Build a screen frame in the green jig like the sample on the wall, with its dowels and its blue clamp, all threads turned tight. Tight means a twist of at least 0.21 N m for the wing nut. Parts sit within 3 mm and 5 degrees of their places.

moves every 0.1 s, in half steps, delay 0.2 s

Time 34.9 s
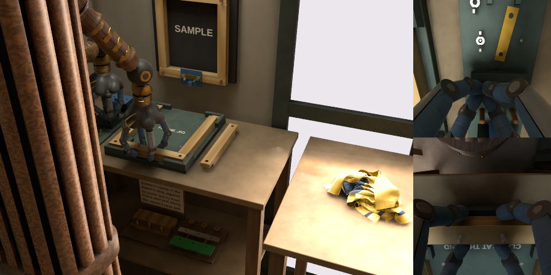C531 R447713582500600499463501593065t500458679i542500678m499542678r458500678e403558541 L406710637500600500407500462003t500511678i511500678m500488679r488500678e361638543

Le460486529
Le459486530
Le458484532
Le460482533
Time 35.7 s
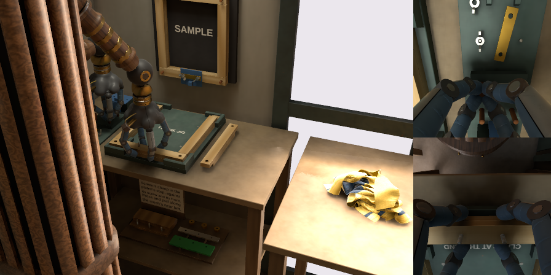C531 R447713582500600499463501593065t500458679i542500678m499542678r458500678e403558541 L405710637500600500407500462003t500511678i511500678m500488679r489500678e342631555

Le466474537
Le469474538
L503500497
hold
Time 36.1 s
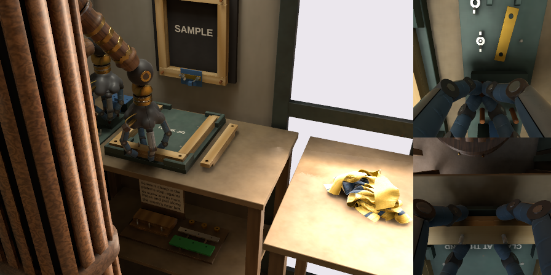C531 R448713582500600499463501593065t500458679i542500678m499542678r458500678e403558541 L406710637500600500407500462003t500511678i511500678m500488679r489500678e337628559

hold
hold
R501498497
R501494497
R501486497e492500493
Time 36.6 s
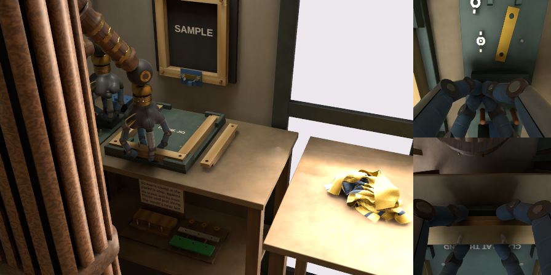C531 R447713582500600499463501593065t500458679i542500678m499542678r458500678e403558541 L406710637500600500407500462003t500511678i511500678m500488679r489500678e338628559

R504472498500498500500e479502479
R510454498501492502500e470506468
R522446501502484504500e470512463
R537456505502476504500e485528472
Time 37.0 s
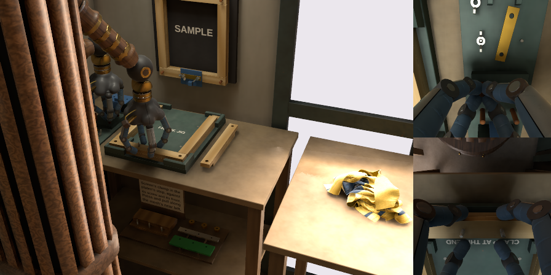C531 R448709582500600499462501592065t500458679i542500678m499542678r458500678e401557539 L406710637500600500407500462003t500511678i511500678m500488679r489500678e338628559

R548474509504468505500e503536488 Lt499478486m499534474
R551490512504464505500t500503499i495500499m501495499r505500499e517536503 Lt499478486
R553498511504464505500t500499500i500499500m501500500r499500500e528536514 Lt499478486
R552500509504464505500t500503499i496500499m500496499r504500499 Lt499478485
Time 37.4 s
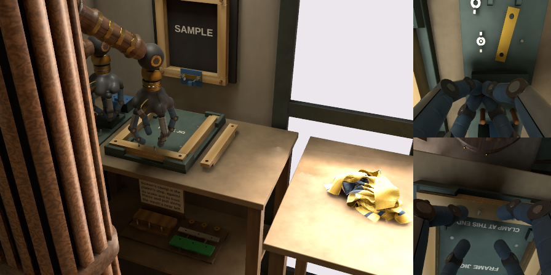C531 R456701584497600501444497583065t500458678i542500678m500542678r458500678e397562533 L406710637500600500407500462003t500511678i511500678m500488679r489500678e338628559

R550498508505464506500t500500501i501500501m500501501r499500501
R552500507505466506500t500501500i498500500m500498500r502500500
R552498509506466504500t500503499i494500498m500494498r506500498
R552498509506464504500t500500501i501500500m500501500r499500500 Lt499478485
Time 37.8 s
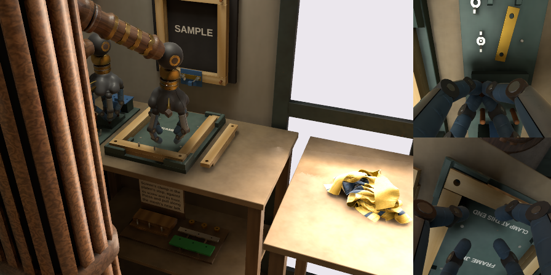C531 R467701587492600502423493564061t500460678i540500678m500540678r460500678e403569536 L406710637500600500407500462003t500511678i511500678m500488679r489500678e338628559

R551498510509464505500t500499501i502500501 Lt499478485
R552500507508466503500r496500502e537538509 Lt499478485
R551498510508466503500 Lt499478485
R552500507508464503500 Lt499478485
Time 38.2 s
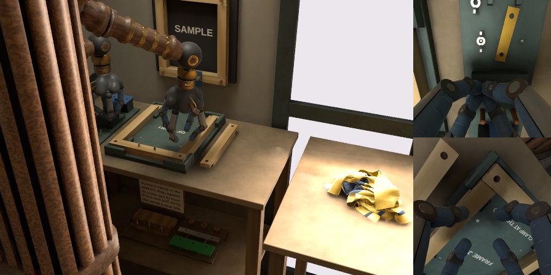C531 R478701589488599505409487540061t500460679i540500678m500540678r460500678e410575539 L406710637500600500407500462003t500511678i511500678m500488679r489500678e338628559

R552500507509466505500 Lt499478485
R551498510509466505500 Lt499478485
R552498509508466503500 Lt499478485
R550500508510466502500 Lt499478485
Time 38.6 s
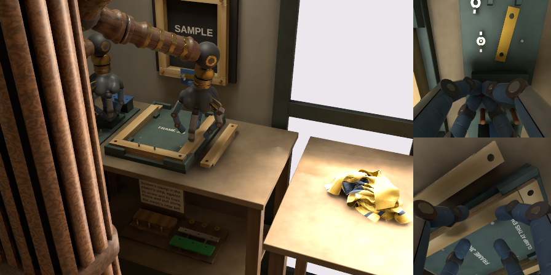C531 R489701592484598506402483514062t500459679i540500679m500541678r459500679e419582542 L406710637500600500407500462003t500511678i511500678m500488679r489500678e338628559

R551500510512466503500e547532507 Lt499478485
R552498507511466504500e552532507 Lt499478485
R550502508510466502500 Lt499478485
R548512509512468501500 Lt499478485
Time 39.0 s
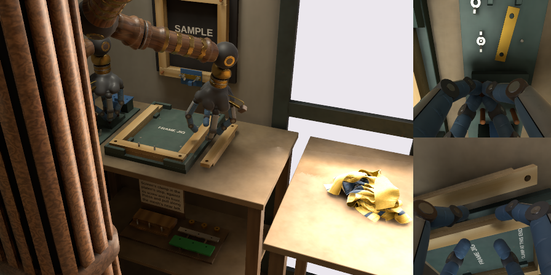C531 R500701595480598508403481486062t500459679i540500679m500541678r459500679e429589544 L406710637500600500407500462003t500511678i511500678m500488679r489500678e338628558

R540520506510474502500 Lt499478485
R525522502505484502500 Lt499478485
R511516499504492500500 Lt499478485
R505508498 Lt499478485
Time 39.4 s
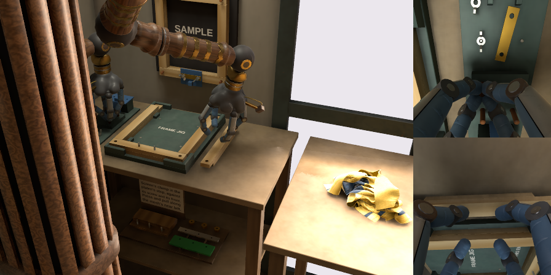C531 R509704597476597509409481464062t500459679i540500679m500541678r459500679e440595545 L406710637500600500407500462003t500511678i511500678m500488679r489500678e338628558

R501500497 L500498496t499478485
Lt499478485
Lt499478485
Lt499478485e510504498
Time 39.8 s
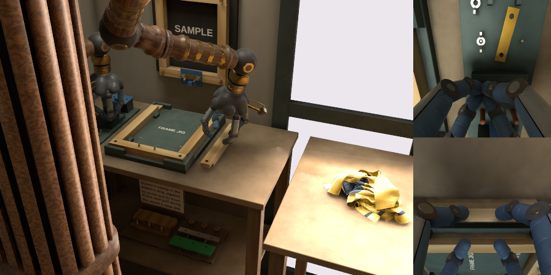C531 R510706597476597510410482461062t500459679i540500679m500541678r459500679e443596545 L406710637500600500407500462003t500511678i511500678m500488679r489500678e338628558

Lt499478485e526514484
Lt498478485e540522473
Lt498478485e546524470
Lt498478485e546522470
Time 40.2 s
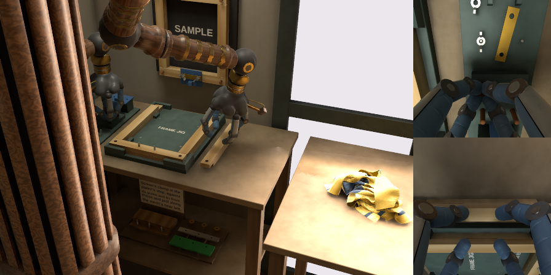C531 R510706597476597510410482461062t500459679i540500679m500541678r459500679e443596545 L406710637500600500407500462003t500511678i511500678m500488679r489500678e340630556

Lt498478485e547518472
Lt498478485e546516477
Lt498478485e546514479
Lt498478485e542512481
